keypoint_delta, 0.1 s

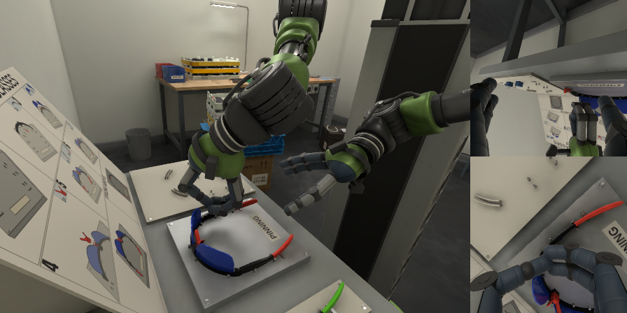R -34 280 365, -10 99 12, 98 12 -14, 0, tips 0 -4 128, 12 3 130, -12 5 131. L 124 265 432, -81 57 14, -13 6 -99, 126, tips 0 75 145, 12 -74 147, -12 -74 147. Base. Camera 313, 2 43 90, 100 -4 0

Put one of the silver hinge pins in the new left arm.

R499504491488491527488494528t500503498i500498499m500495497 L500500500500500499500500500 B500500500
